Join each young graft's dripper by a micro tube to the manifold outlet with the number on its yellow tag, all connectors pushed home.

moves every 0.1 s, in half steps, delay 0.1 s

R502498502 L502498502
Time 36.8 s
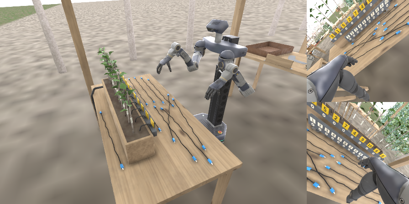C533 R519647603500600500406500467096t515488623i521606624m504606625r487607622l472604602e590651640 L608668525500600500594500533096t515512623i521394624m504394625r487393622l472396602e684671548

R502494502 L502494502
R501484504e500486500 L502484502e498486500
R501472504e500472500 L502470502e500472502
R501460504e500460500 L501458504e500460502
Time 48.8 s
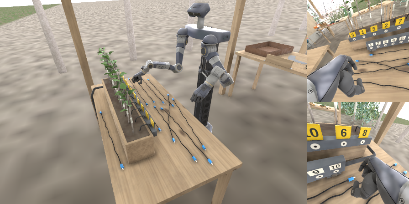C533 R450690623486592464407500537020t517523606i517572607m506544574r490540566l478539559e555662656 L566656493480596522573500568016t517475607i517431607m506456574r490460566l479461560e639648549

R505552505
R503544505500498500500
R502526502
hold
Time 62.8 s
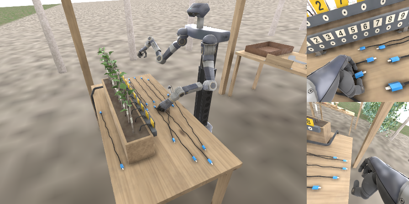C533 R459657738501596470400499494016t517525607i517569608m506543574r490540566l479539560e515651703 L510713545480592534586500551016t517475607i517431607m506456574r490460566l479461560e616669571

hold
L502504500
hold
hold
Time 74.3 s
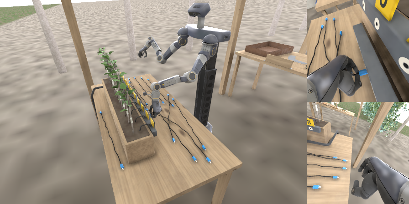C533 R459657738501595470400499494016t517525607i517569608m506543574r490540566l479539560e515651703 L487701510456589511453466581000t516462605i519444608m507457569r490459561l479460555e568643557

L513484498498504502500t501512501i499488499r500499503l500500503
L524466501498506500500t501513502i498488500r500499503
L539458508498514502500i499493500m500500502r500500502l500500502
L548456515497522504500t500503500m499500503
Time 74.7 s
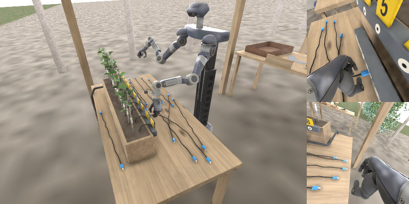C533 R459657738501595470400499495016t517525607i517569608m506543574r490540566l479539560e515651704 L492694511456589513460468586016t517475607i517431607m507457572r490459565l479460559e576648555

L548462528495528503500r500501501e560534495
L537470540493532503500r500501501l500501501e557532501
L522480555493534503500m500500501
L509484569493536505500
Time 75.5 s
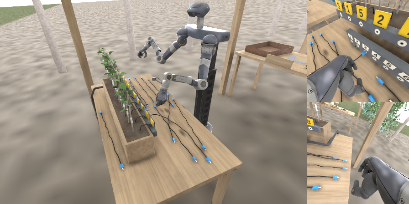C533 R459657738501595470400499494016t517525607i517569608m506543574r490540566l479539560e515651704 L497686537460588524506476597016t517475607i517431608m506457574r490460566l478461560e594661561

L490492586493536503500
L488492585493536503500
L488492585493536505500
L490492586495536505500
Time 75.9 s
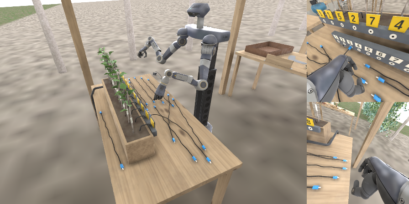C533 R459657738501595470400499494016t517525607i517569608m506543574r490540566l479539560e515651704 L494684559466589530536483592016t517475607i517431608m506457574r490460566l478461560e595664564

L490492586493536505500e499502504
L490492584493536505500
L490492584493536505500
L490492586493536505500
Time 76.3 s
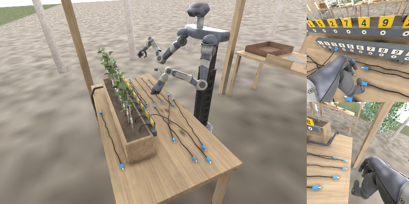C533 R459657738501595470400499494016t517525607i517569608m506543574r490540566l479539560e515651704 L491682578472590533561490579016t517475607i517431608m506457574r490460566l478461560e594665566

L490490586493536505500e482494499
L490490584495536505500e479490494
L490492586495536505500
L490492586493536505500
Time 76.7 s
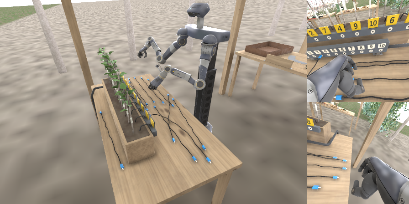C533 R459657738501595470400499494016t517525607i517569608m506543574r490540566l479539560e515651704 L489681595478591536578495562016t517475607i517431608m506457574r490460566l478461560e590663566

L488490581493534503500
L490492573493530503500
L493494556495524503500e474486497
L497496536497516504500e485488495
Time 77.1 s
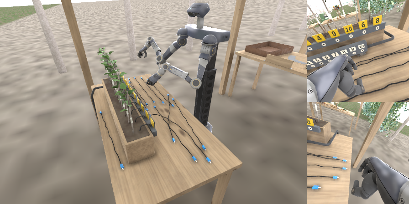C533 R459657738501595470400499494016t517525607i517569608m506543574r490540566l479539560e515651704 L487680611484592535590499543016t517475607i517431608m506457574r490460566l478461560e583661566

L501496516
hold
hold
hold
hold
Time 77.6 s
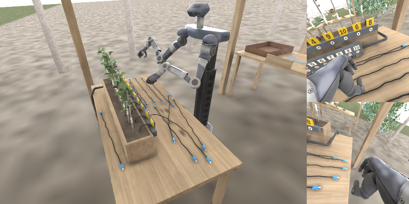C533 R459657738501595470400499494016t517525607i517569608m506543574r490540566l479539560e515651704 L487679613484592535591500540016t517475607i517431608m506457574r490460566l478461560e582660566

hold
hold
L503500496
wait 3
B501503500
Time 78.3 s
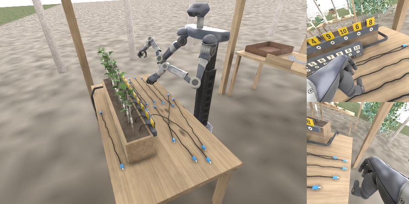C533 R459657738501595470400499494016t517525607i517569608m506543574r490540566l479539560e515651704 L487680613484592535591500540016t517475607i517431608m506457574r490460566l478461560e583660566

B502511500
B504523500
B506536500
B509546501
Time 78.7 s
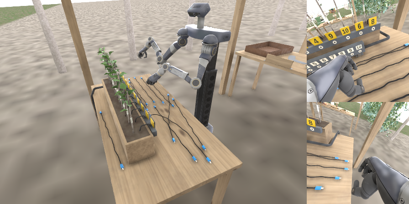C533 R461657730501595470400499494016t517525607i517569608m506543574r490540566l479539560e517651694 L488680605484592535591501540016t517475607i517431608m506457574r490460566l478461560e585660557

B510554501
B511559501
B511561500
B511561500
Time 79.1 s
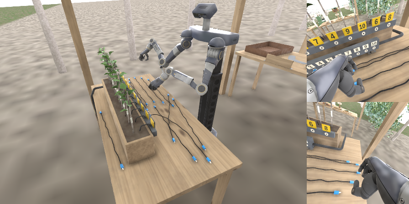C533 R467657700501596470400499494016t517525607i517569608m506543574r490540566l479539560e523651669 L495680575484592535591500541016t517475607i517431608m506457574r490460566l478461560e591660531

B511558500
B510553501
B509546501
B507537500
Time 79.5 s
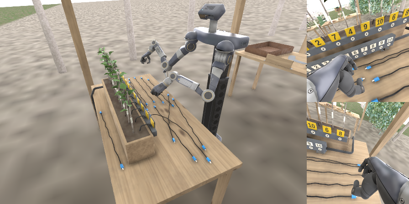C533 R472657677501596471400499494016t517525607i517569608m506543574r490540566l479539560e528651645 L500680552484592536591500541016t517475607i517431608m506457574r490460566l478461560e596660508

B505526500
B502513500
hold
hold
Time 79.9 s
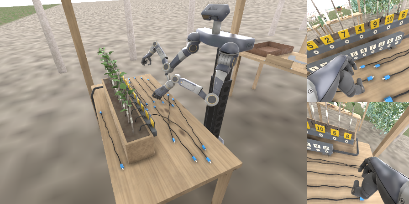C533 R474657672501596471400499494016t517525607i517569608m506543574r490540566l479539560e530651638 L502680547484592535591500541016t517475607i517431608m506457574r490460566l478461560e598660501

hold
hold
hold
hold
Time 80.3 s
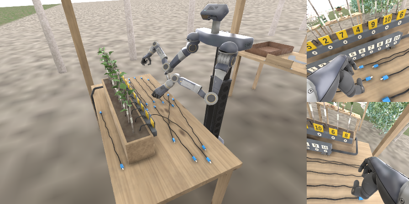C533 R473657673501595470400499494016t517525607i517569608m506543574r490540566l479539560e530651638 L501680547484592535591500541016t517475607i517431608m506457574r490460566l478461560e598660501

L504498499
hold
hold
hold
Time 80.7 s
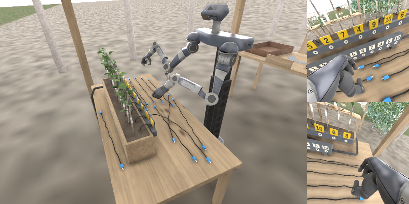C533 R474657673501595470400499494016t517525607i517569608m506543574r490540566l479539560e530651638 L502679548484592535591501541016t517475607i517431608m506457574r490460566l478461560e598660501

L500532500
L498562500
L500568502502502500500
L500560502
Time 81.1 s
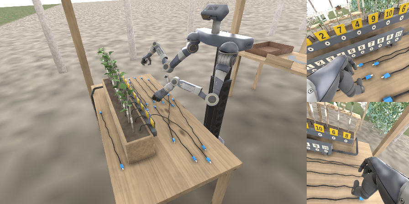C533 R473657673501595470400499494016t517525607i517569608m506543574r490540566l479539560e530651638 L501690548484592536592500540016t517475607i517431608m506457574r490460566l478461560e601663504

L502554500500500500500e511508508
L502546498
L502524498
hold
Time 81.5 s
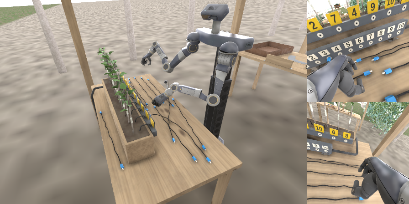C533 R473657673501595470400499494016t517525607i517569608m506543574r490540566l479539560e530651638 L501700548485592536592500540016t517475607i517431608m506457574r490460566l478461560e603665505

hold
L502500498
hold
L493512507
L473536523
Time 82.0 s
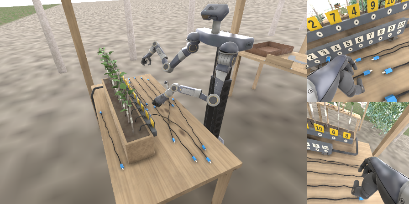C533 R474657673501595470400499494016t517525607i517569608m506543574r490540566l479539560e530651638 L500701549484592536592500540016t517475607i517431608m506457574r490460566l478461560e603665506

L466550528
L475548522
L488540510
L498532502
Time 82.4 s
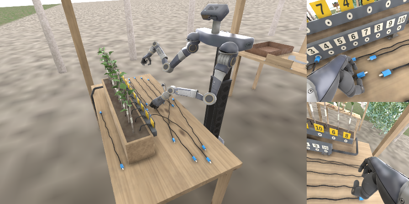C533 R473657673501595470400499494016t517525607i517569608m506543574r490540566l479539560e530651638 L494710554485592536592500540016t517475607i517431608m506457574r490460566l478461560e597664509

L502520498
L504508499
hold
hold
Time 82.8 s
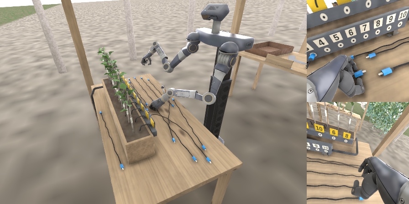C533 R474657673501595470400499494016t517525607i517569608m506543574r490540566l479539560e530651638 L494713554484592536592500540015t518475606i517431607m506457574r490460566l478461560e597664510

hold
L502502498t500495501i501504501
hold
L502500500i501505500
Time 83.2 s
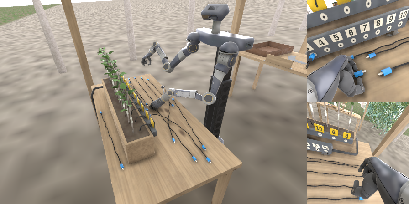C533 R474657673501595470400499494016t517525607i517569608m506543574r490540566l479539560e530651638 L494713554484592536592500540011t518471606i518434608m506457574r490460566l478461560e597664510

Li500505500
Li500505500
Lt499499500i500505500
Lt500497500i501505500
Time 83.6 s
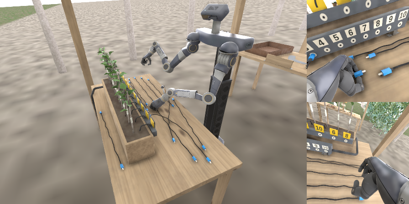C533 R474657673501595470400499494016t517525607i517569608m506543574r490540566l479539560e530651638 L494713554484592536592500540007t518470607i518440608m506457574r490460566l478461560e597664510

Lt500496500i501505500
L505494497500498500500t500498499i500502499e495496495
L504484499500494500500t500494497i501506496m500500498r500500498l501499498
L502472498502486498500t501489494i502510493m500500497r500500497
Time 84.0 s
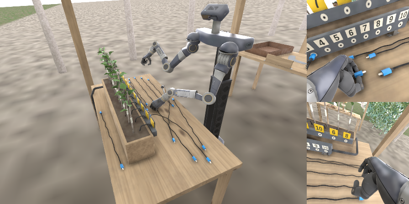C533 R473657673501595470400499494016t517525607i517569608m506543574r490540566l479539560e530651638 L494712554484592535591500542005t518469607i518441608m506457574r490460565l478461559e597664509

L504466501504480499500t500494497i501506497m500500497l501499497
L504460499507474497500m500500497r500500497
L504458499507470497500i500505499m500500497r500500497l501500498
L503460493505466497500m500500497l500500498
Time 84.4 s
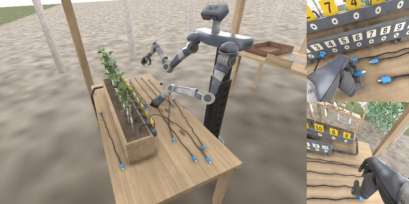C533 R474657673501595470400499494016t517525607i517569608m506543574r490540566l479539560e530651638 L494703553478591535579496561003t517467606i518442607m506457569r490460561l479460556e596664512

L507466487507466497500t501495497m500500497r500500497l500500498
L509472475507466497500
L511478465507466495500m500500497r500499497l500499498e492496500
L512482458507466495500e494496497
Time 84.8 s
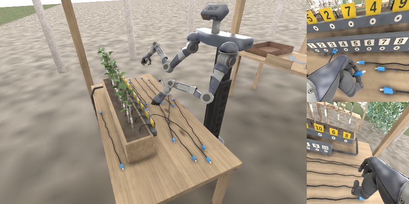C533 R473657673501595470400499494016t517525607i517569608m506543574r490540566l479539560e530651638 L495698549472590534563490577003t518467606i518442608m506457567r490460559l479460554e594664513

L514486450507466497500m500500497l500499498e500500498
L517490446507466497500m500499498r499499498l500499498
L515492446507466495500
L515492446505466495500
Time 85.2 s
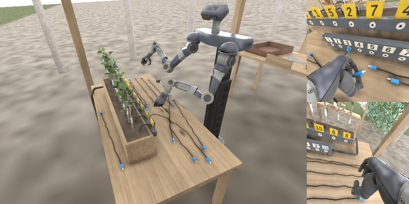C533 R474657673501595470400499494016t517525607i517569608m506543574r490540566l479539560e530651638 L497695537466589531540484590003t518467606i518442608m506456564r490458556l478458552e595665513

L514492448505466497500m500499499r500498499
L514496448507464497500
L514500448507464495500
L514504448507466495500
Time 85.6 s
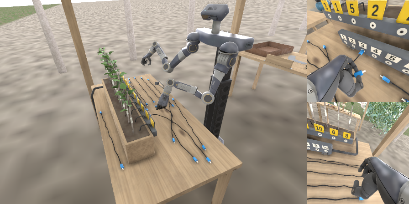C533 R473657673501595470400499494016t517525607i517569608m506543574r490540566l479539560e530651638 L500695524461589524511478597004t518467606i518442608m506455563r490457556l478458551e595665513

L514508448507466497500
L515510446505466497500e496494491
L514512448505466497500
L514512448507466497500
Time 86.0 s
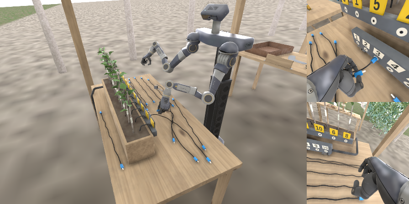C533 R473657673501595470400499494016t517525607i517569608m506543574r490540566l479539560e530651638 L503697512457589518485474595004t518467606i518442608m506455563r490457556l478458551e595664512

L512512449507468495500
L503510452507472497500
L496510456504476499500
L487510463502482498500
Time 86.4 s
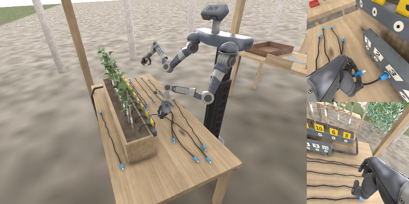C533 R473657673501595470400499494016t517525607i517569608m506543574r490540566l479539560e530651638 L502700502456589513465470589004t518467606i518442608m506455563r490457556l478458551e592663512

L479508471502488498500
L479506482
L484504489500498500500
L493500495
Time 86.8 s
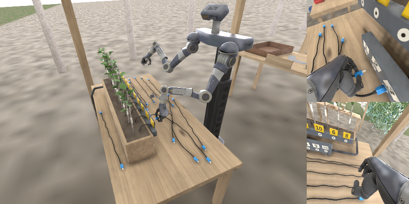C533 R473657673501595470400499494016t517525607i517569608m506543574r490540566l479539560e530651638 L498702498456589511461470587004t518467606i518442608m506455563r490457556l478458551e587659511

hold
hold
hold
L490500490498508500500
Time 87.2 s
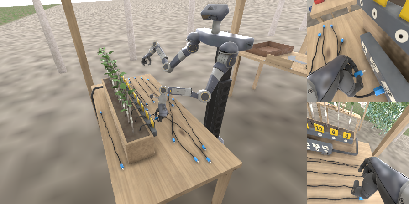C533 R474657673501595470400499494016t517525607i517569608m506543574r490540566l479539560e530651638 L498701498456589511461470587004t518467606i518442608m506455563r490457556l478458551e587659511

L479500484496512499500
L478498486496508499500
L483498491
L487498493
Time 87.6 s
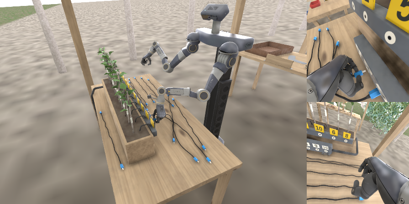C533 R473657673501595470400499494016t517525607i517569608m506543574r490540566l479539560e530651638 L493702496458590512466472590004t518467606i518442608m506455563r490457556l478458551e583656510

L491498494
L491498494
L491498494
Lt500494497i501507496
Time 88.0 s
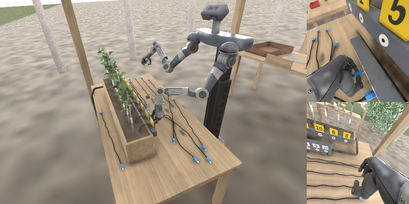C533 R474657673501595470400499494016t517525607i517569608m506543574r490540566l479539560e530651638 L491702495458590512466472590003t517466606i518441608m506455563r490457556l478458551e581655511

Lt501493497i502509496
Lt502492496i502510495
L496498497500502502500t502491495i502511494
Lt503489494i502512493
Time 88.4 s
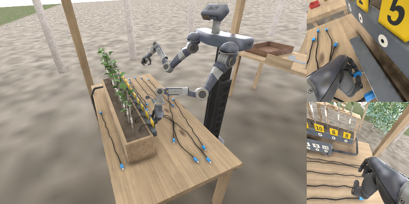C533 R474657673501595470400499494016t517525607i517569608m506543574r490540566l479539560e530651638 L490702495457590512467472590002t516466606i518442607m506455563r490457556l478458551e581655511

hold
hold
hold
Lt504481489i504520487m500500501r500500501
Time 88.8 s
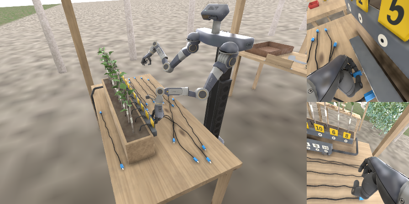C533 R474657673501595470400499494016t517525607i517569608m506543574r490540566l479539560e530651638 L490702495457590512467472590002t517466605i518442607m506455563r490457556l478458551e581655511

L496496499t506471479i507527477
L492494500t506470477i507528475
L486492499t506469477i507529475
L486492499i508530474m500500499r500500499
L484490497t507471478
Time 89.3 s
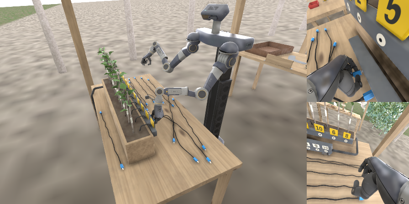C533 R474657673501595470400499494016t517525607i517569608m506543574r490540566l479539560e530651638 L490702495458590512466472590000t516463605i518440607m506455563r490457556l478458551e580654511

L484492497t507473479
hold
L487492495
Lt507473478
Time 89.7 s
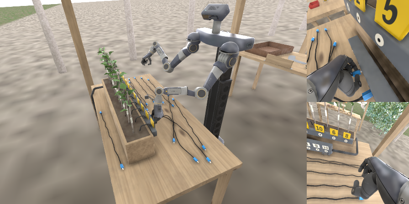C533 R474657673501595470400499494016t517525607i517569608m506543574r490540566l479539560e530651638 L489702495458590512466472590000t515462604i518440607m506455563r490457556l478458551e579653511

hold
hold
L494496497t504485491i504519490
L500498498t501500500i500501500
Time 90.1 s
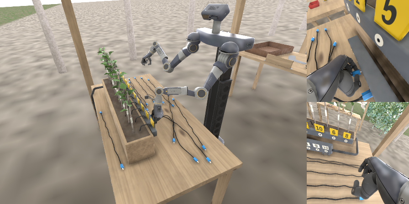C533 R474657673501595470400499494016t517525607i517569608m506543574r490540566l479539560e530651638 L489702495457590512466472590000t515462604i518439607m506455563r490457556l478458551e580653511

L500498498t500502500i500499500
L502500500500500500500t500502500i500498500
L510498502502494498500t501503500i500497499
L518498503506490499500t501506501i499497500m500501503r500501502l500501501e501498494
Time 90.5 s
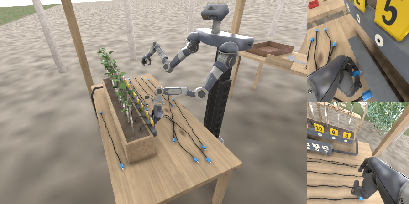C533 R473657673501595470400499494016t517525607i517569608m506543574r490540566l479539560e530651638 L489702495457590511465472589004t515465604i518437608m506455563r490457556l478458551e580654511

L523498507507488497500t502507502i499496500m500501506r500503503l500500503
L526496505507488497500i500499500r500502506l500501503
L523496507506488499500t502502501m500500506r500501504l501502506
L521498506506488499500m500500506
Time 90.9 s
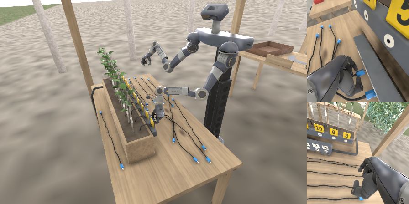C533 R474657673501595470400499494016t517525607i517569608m506543574r490540566l479539560e530651638 L493701496457590512457468585011t516472606i517434608m506456568r490460560l478459554e582655511

L514498503504492499500r500500502
Lr500500502l500500502
Lr500500502l500500502
Lm500500501r500500502
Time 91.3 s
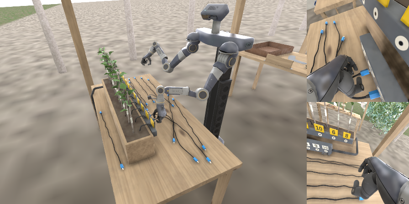C533 R473657673501595470400499494016t517525607i517569608m506543574r490540566l479539560e530651638 L495701497457590512453467582011t517471606i518434608m506456573r490459564l478461559e582655511

Lt500496500i500504500r500500503
Lt500495500i500505500
hold
L502500498i500505500
Li500505500
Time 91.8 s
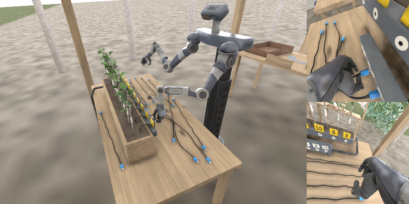C533 R473657673501595470400499494016t517525607i517569608m506543574r490540566l479539560e530651638 L495701497457590512453467582004t517467606i518439608m506456574r490459566l479461560e582655511

Lt500499500
Lt500498500i500502500
Lt500497500i500501500
Lt501499499i501503499
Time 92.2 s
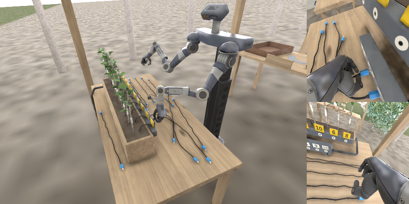C533 R473657673501595470400499494016t517525607i517569608m506543574r490540566l479539560e530651638 L495701497457590512453467582000t517465606i518443608m506456574r490459566l479461560e582655511

Lt501493496i502509495m500500498r500500498l500500498
Lt501493495i502509495m500500497r500500497l501500497
L501498496t501491496i501508496m500500497
L497498495t500499501i499497501m500500502r500500502l500500501
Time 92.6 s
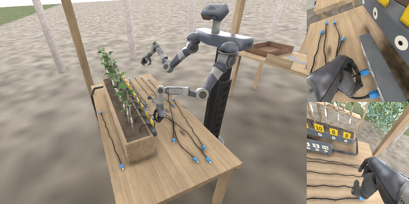C533 R474657673501595470400499494016t517525607i517569608m506543574r490540566l479539560e530651638 L495701497458590512453467582000t517464606i519446607m506456571r490459564l479461557e582655511

L493496495m500500502r500500502l500500502
L489496494t501499501i499496501
L487494495t501499501m500500501
L483490493t502499501i500499501
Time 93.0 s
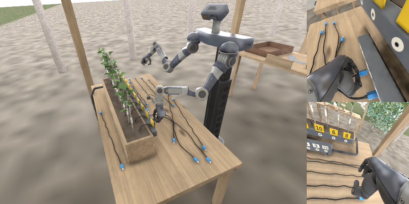C533 R474657673501595470400499494016t517525607i517569608m506543574r490540566l479539560e530651638 L494701497458590512453467582000t515462606i518442608m506456574r490459566l479461559e580654511

L477488492t503500501
L473490491i500501500
L473492491t504502501i500502500
L475494491t504502502
